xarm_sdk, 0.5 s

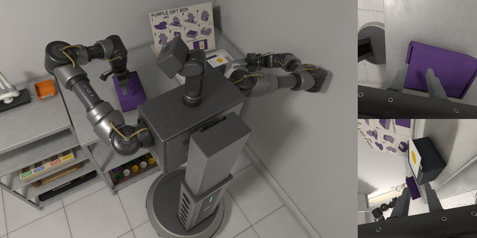R 352 -548 114, 66 68 -32, -22 -23 -95, 31. L 482 109 149, 0 0 -100, 98 -20 0, 38. Base. Camera -370 346 1091, 47 -33 -82, -54 -84 3
right.set_servo_cartesian([351.5, -547.5, 113.5, -108.9, -0.2, -44.3])
right.set_gripper_position(240)
left.set_servo_cartesian([481.8, 108.7, 149.0, 179.9, -0.2, 78.6])
left.set_gripper_position(294)
base.move(0.0, 0.0, 0.0)

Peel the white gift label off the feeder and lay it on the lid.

right.set_servo_cartesian([416.7, -557.6, 81.3, -109.1, -0.2, -44.4])
left.set_servo_cartesian([482.6, 108.2, 148.7, 179.9, -0.2, 78.6])
